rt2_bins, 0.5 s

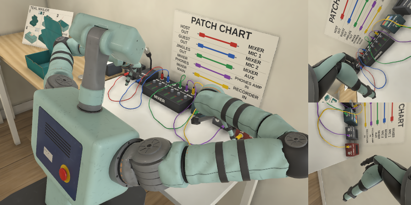R 489 -252 1002, 19 -54 -82, 94 34 -1, 61, tips 13 -10 103, 13 89 104, 6 37 62. L 486 274 1002, 8 29 -95, -97 -20 -15, 60, tips 12 10 103, 13 -88 104, 5 -36 63. Base. Camera -216 -560 1554, 60 60 -53, 72 -69 3

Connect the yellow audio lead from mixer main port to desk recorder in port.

1 128 128 128 128 128 128 63 128 128 128 128 128 128 128 128 128 128 128 128 128 128 128 67 128 128 128 128 128 128 128 128 128 128 128 128
